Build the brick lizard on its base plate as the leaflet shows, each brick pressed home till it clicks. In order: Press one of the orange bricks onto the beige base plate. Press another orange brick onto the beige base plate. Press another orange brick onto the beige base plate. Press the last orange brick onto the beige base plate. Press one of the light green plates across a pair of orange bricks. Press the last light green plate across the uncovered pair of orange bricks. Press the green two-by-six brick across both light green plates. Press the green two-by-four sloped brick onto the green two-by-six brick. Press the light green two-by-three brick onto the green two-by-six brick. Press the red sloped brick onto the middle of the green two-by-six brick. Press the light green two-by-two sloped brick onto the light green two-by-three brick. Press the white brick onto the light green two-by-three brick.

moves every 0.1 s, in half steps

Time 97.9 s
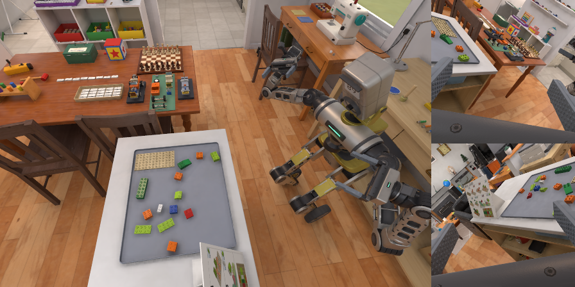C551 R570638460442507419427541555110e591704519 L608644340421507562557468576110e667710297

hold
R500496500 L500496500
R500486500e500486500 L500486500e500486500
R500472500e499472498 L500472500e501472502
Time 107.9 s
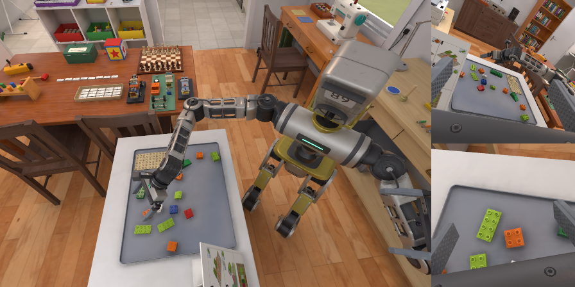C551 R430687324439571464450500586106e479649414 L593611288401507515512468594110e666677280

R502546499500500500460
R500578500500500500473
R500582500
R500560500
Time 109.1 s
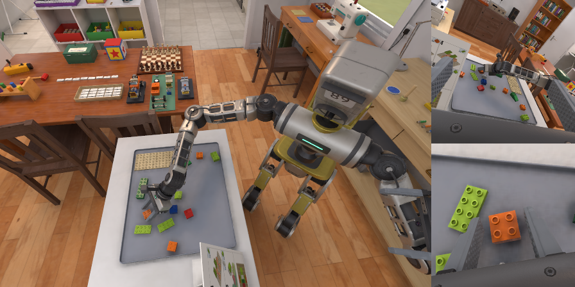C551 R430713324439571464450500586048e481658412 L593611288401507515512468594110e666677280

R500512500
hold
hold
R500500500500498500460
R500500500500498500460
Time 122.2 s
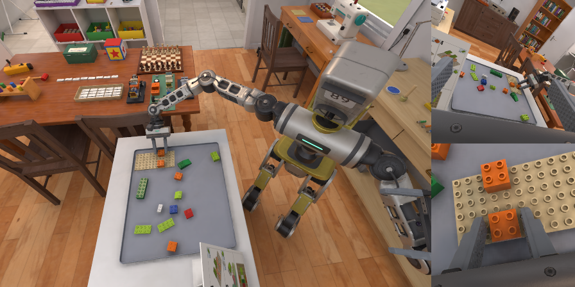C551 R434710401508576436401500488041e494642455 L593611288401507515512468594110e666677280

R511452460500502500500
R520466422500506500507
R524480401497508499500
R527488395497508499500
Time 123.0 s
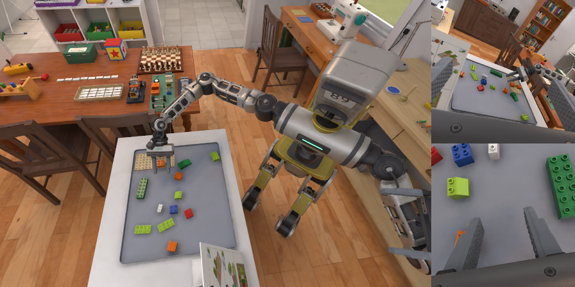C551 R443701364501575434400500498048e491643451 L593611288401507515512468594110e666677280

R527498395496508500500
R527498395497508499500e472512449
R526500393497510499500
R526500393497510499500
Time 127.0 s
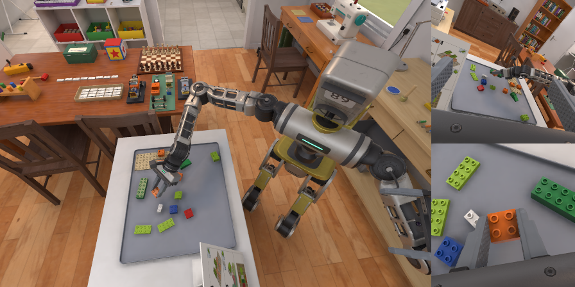C551 R437702346449570451431500572030e485646440 L593611288401507515512468594110e666677280

R456498601500534500500
R456500601500536500500
R458500603502536499500
R459500602502534499500
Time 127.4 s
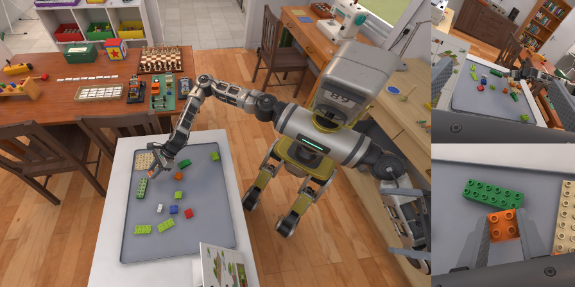C551 R429702366439571464449501586030e491643450 L593611288401507515512468594110e666677280

R459502602501534502500
R459506602501536502500
R460508604500536500500
R465514589500530500500
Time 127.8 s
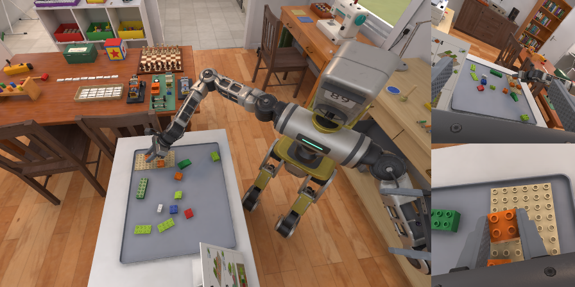C551 R420703391431571483477500597030e495641457 L593611288401507515512468594110e666677280

R474524565502522499500
R485530537502512499500
R495532515
R499522503
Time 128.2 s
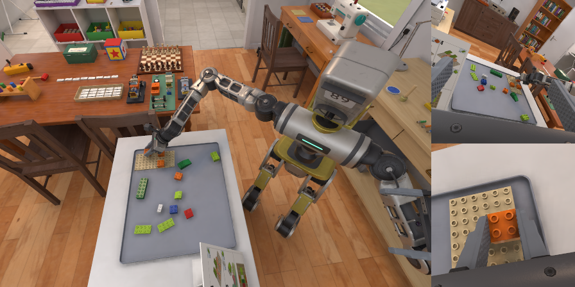C551 R416709400430571491487500599030e496641457 L593611288401507515512468594110e666677280

R502510499
hold
hold
hold
R497502499
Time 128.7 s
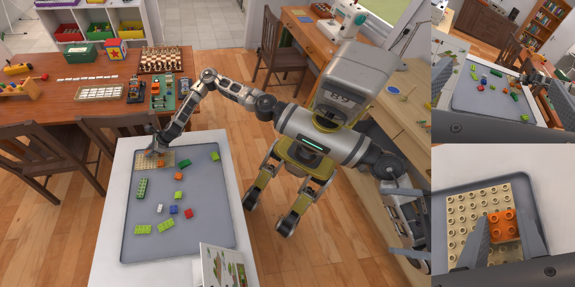C551 R416710400430571491487500599030e495641457 L593611288401507515512468594110e666677280

R497504499
hold
hold
hold
R500506500
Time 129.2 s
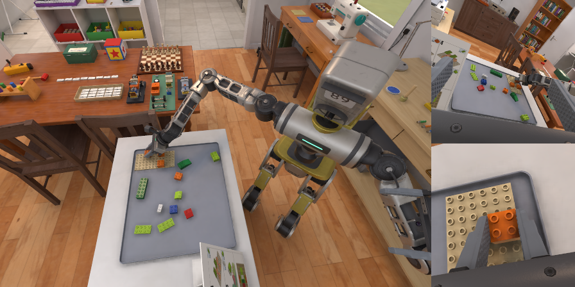C551 R416711400430571491487500599030e495641456 L593611288401507515512468594110e666677280

R500512500
R501518502500502500500
R501524502501502497500
R501526502
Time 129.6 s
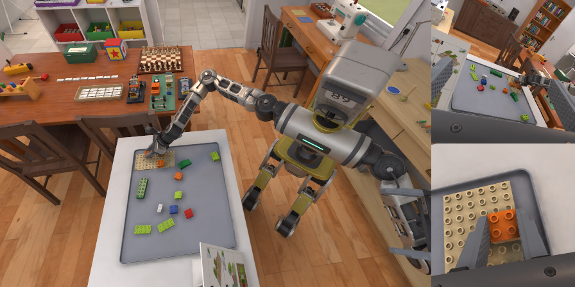C551 R416712400429570491488500599030e495641455 L593611288401507515512468594110e666677280

hold
hold
R501510502501500497505
R500502500502500499510
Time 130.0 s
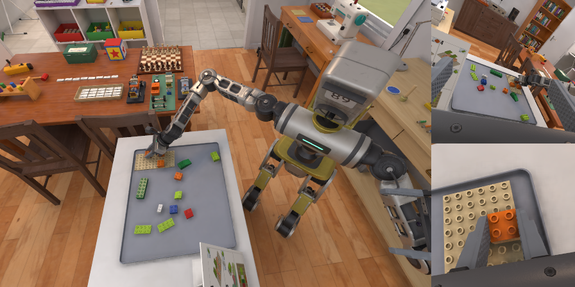C551 R416713400430570491488500599041e495641456 L593611288401507515512468594110e666677280

R500500500
R499490498
R502476499
R505460497
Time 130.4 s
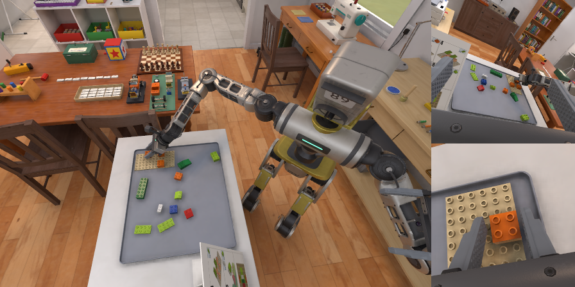C551 R416709400430571492488499599040e495641456 L593611288401507515512468594110e666677280

R526452482498508501500
R550454463500514500507
R566466450500520500500
R574480448500522500500
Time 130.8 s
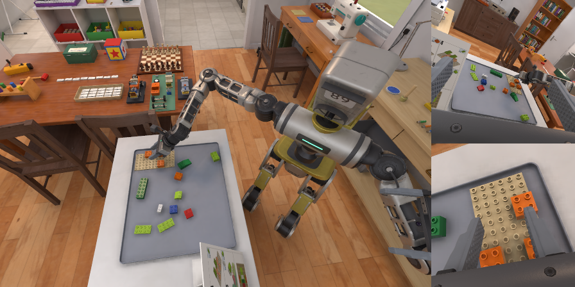C551 R427701392429570499499500600047e495641456 L593611288401507515512468594110e666677280

R577490446500522500500
R576494444500522500500
R576498444500522500500
R577502446500522500500e463522431
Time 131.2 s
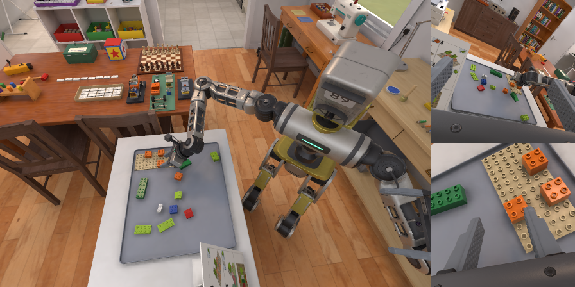C551 R444700380430570510515500599047e488645446 L593611288401507515512468594110e666677280

R575508447502522499500e463516424
R569512451502520499500
R547526466500514500500
R525532483499508498500
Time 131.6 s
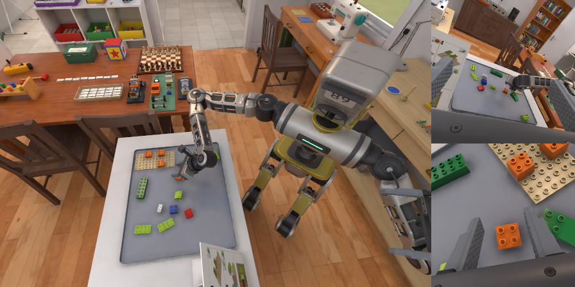C551 R456704371432570519527500596047e482650431 L593611288401507515512468594110e666677280

R510522494
hold
R500502500
hold
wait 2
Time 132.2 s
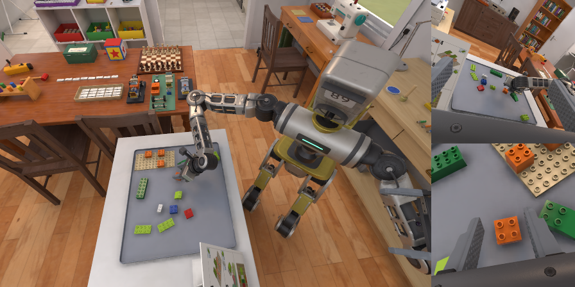C551 R457706371432571520528500596047e482651429 L593611288401507515512468594110e666677280

R500522500501498502500
R498542501
R498544501
R498528501
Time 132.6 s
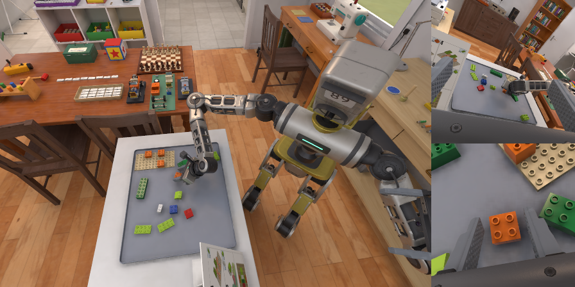C551 R457713371432570519527500596047e482653428 L593611288401507515512468594110e666677280

R500514500
hold
hold
R502500499500500500460
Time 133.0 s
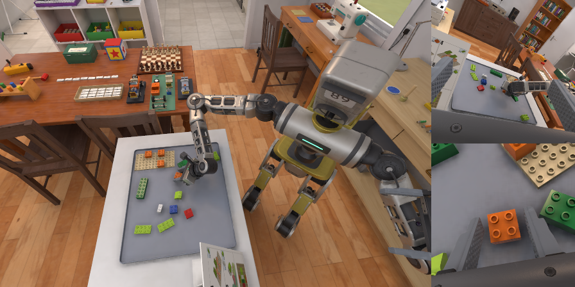C551 R457714371432570519527500596047e482654428 L593611288401507515512468594110e666677280

R500500500500500500460
R500500500500500500460
R500500500500500500490
R498496501500500500490
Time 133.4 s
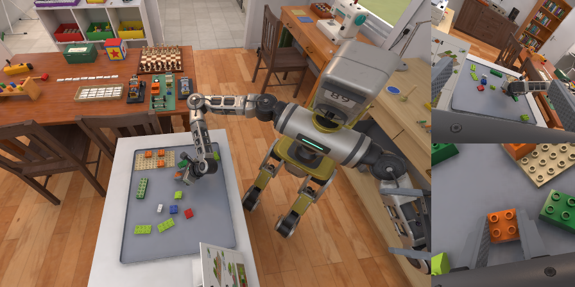C551 R457714371432570519527500596030e482654428 L593611288401507515512468594110e666677280

R489478505500496500490
R475458508500492500500
R448452518500484500500
R421458527500476500500
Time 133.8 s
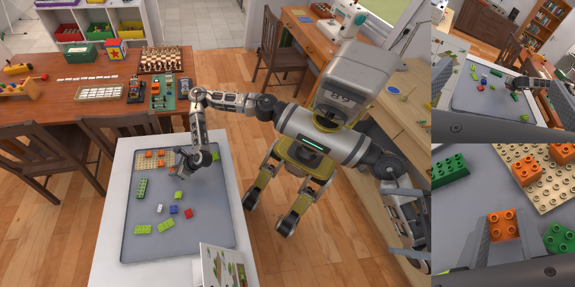C551 R449706374430570513518500598030e483650434 L593611288401507515512468594110e666677280

R403470533500472500500
R401482534500472500500
R401494534500470500500
R403504533498470501500
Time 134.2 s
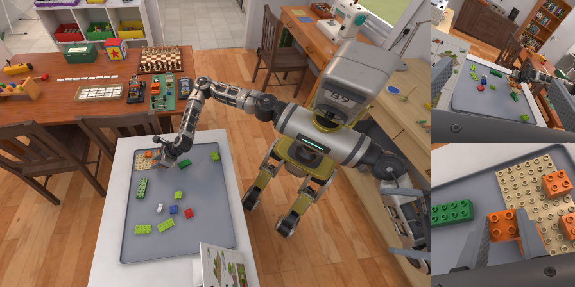C551 R427703381429571498497499600030e489645447 L593611288401507515512468594110e666677280

R425520527498476501500
R450532519500484500500
R475536508
R494532501
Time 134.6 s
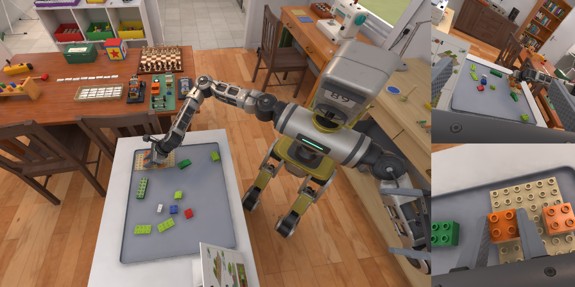C551 R418709385430571491487500599030e490644449 L593611288401507515512468594110e666677280

R502518499
hold
R500502500
hold
R500502500
R500508500
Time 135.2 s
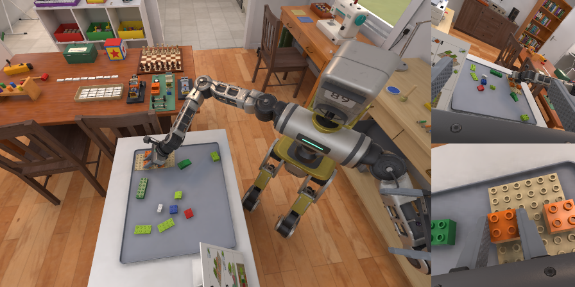C551 R418710384430571491487500599030e489645448 L593611288401507515512468594110e666677280

R500516500
R500522500499500498500
R500526500500500496500
R500526500
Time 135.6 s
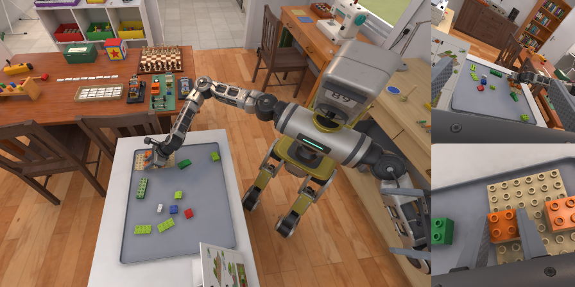C551 R418712384430570491487500599030e489646447 L593611288401507515512468594110e666677280

hold
hold
R500512500501500497505
R500502500502500499510
R500500500
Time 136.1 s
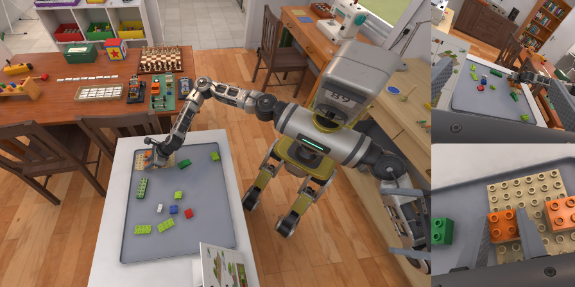C551 R418712384429570491488500599030e489646447 L593611288401507515512468594110e666677280

hold
hold
hold
hold
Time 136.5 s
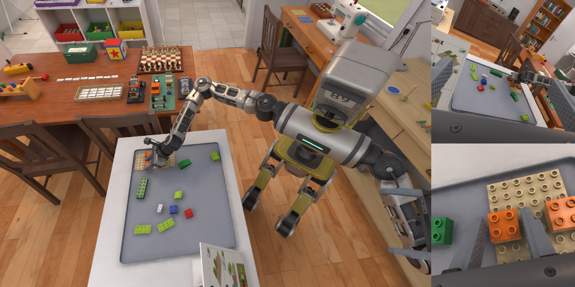C551 R418712384430571491487500599040e489646447 L593611288401507515512468594110e666677280

R500496500
R500474500
R503450493500498500500
R518450461499494498500
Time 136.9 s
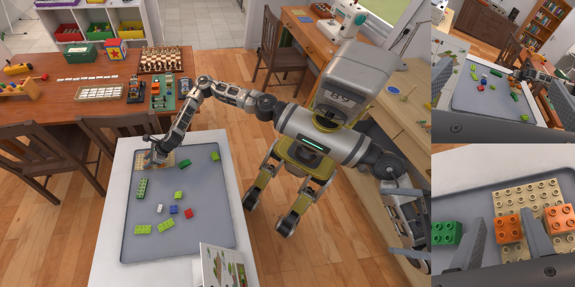C551 R419705383430571491487500599040e490644448 L593611288401507515512468594110e666677280

R534466425501488497507
R542480404501484497500
R546490399501484497500e473508448
R548496398500484496500
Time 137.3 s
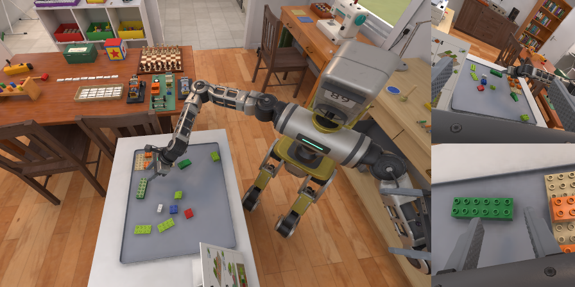C551 R427702365433572484477500597047e486646441 L593611288401507515512468594110e666677280

R547496396500484496500
R548502398502484496500
R548504398502484496500
R548504398501484497500
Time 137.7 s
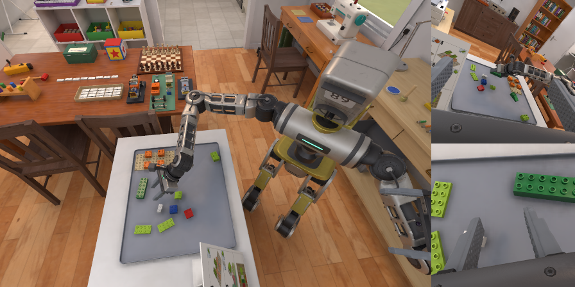C551 R438702340438575476464500593047e481649426 L593611288401507515512468594110e666677280

R548506398501484497500
R546512399501484497500e493508420
R544514403501484497500
R536518422501486497500
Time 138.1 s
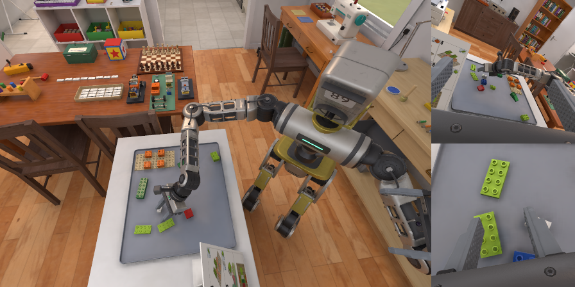C551 R448704319442576470453500588047e479651409 L593611288401507515512468594110e666677280

R526522447501490497500
R512514474
R505504492
hold
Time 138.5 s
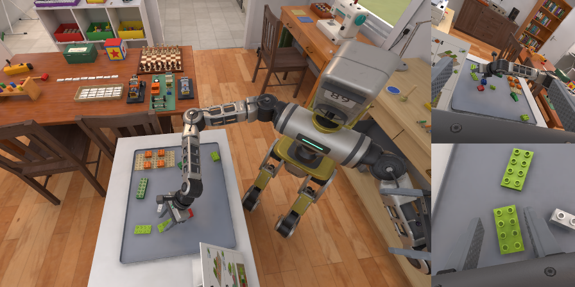C551 R450707314444577468451500587047e480653403 L593611288401507515512468594110e666677280

hold
hold
hold
R497520499
R497538499
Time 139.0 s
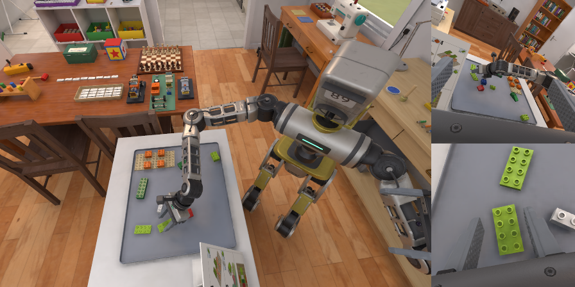C551 R450709314444577468451500587047e480654403 L593611288401507515512468594110e666677280

R500540500
R500526500
R500516500
R500510500500498500500
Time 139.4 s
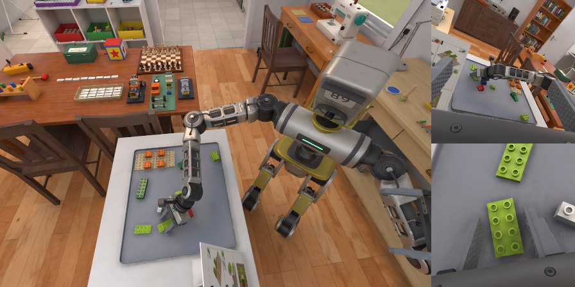C551 R450715314444577468451500587047e481657402 L593611288401507515512468594110e666677280

hold
hold
R500500500500500500460
R500500500500500500460
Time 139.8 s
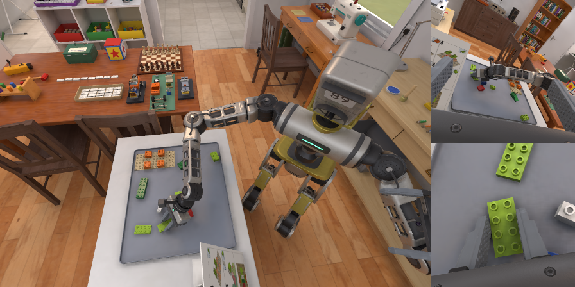C551 R450715314444577468450500587031e481657402 L593611288401507515512468594110e666677280

R500500500500500500469
hold
R500496500
R500474500
R498450504500498500500
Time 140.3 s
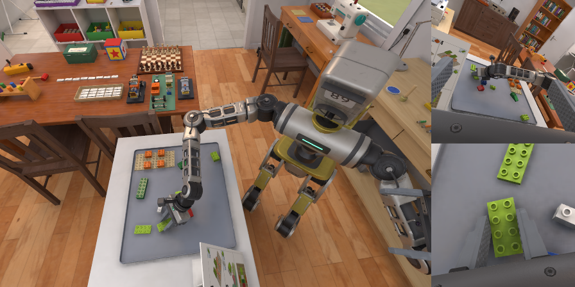C551 R450711314444576468450500586031e480656402 L593611288401507515512468594110e666677280

R486440527500488500500
R473446556500476500500
R466460575499468498500
R465476580500462500500
